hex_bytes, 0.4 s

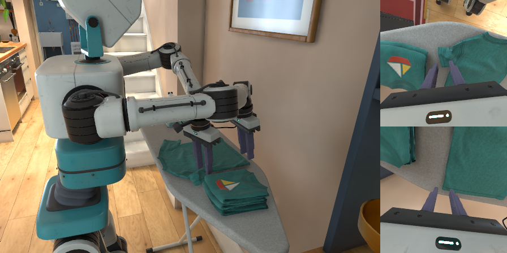R 229 497 961, 18 98 8, -39 -1 92, 37. L 60 502 854, 12 99 11, -66 0 75, 36. Base. Camera 1434, 1 38 93, 100 -2 0

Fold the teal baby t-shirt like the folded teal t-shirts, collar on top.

800800800800800800B597FA7C08527F08017DBB98800800800
